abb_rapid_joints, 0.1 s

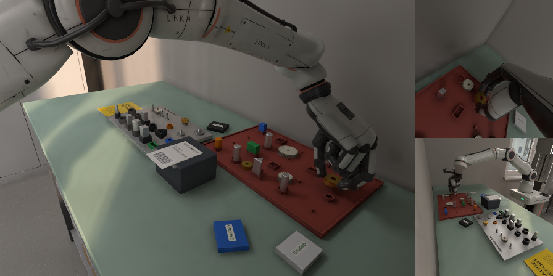R joints 0 56 51 -63 84 69, 824 -134 50, 1 0 -100, 15 -99 0, 29, tips 22 40 176, 34 91 178, 9 90 178, -14 61 80, -31 59 72. Torso joints 479. Base. Camera 278 -319 394, 57 68 -46, 78 -63 3
MoveAbsJ [0.5,56.0,50.8,-63.0,84.0,69.2], vmax, fine, tool0;
g_MoveTo 29.4;
Set_thumb [22.1,39.9,176.2];
Set_index [34.0,91.4,178.1];
Set_middle [9.0,89.8,177.9];
Set_ring [-14.3,61.3,79.5];
Set_little [-31.0,59.1,72.3];
Set_torso [479.0];
Set_base [0.0,0.0,0.0];

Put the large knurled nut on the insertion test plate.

MoveAbsJ [-1.2,53.8,51.3,-63.6,86.7,67.3], vmax, fine, tool0;
g_MoveTo 14.9;
Set_thumb [22.1,50.8,174.2];
Set_index [33.2,86.0,177.0];
Set_middle [8.8,85.3,176.6];
Set_ring [-14.9,61.3,79.5];
Set_little [-30.1,58.4,72.4];
Set_base [0.2,-0.2,0.0];
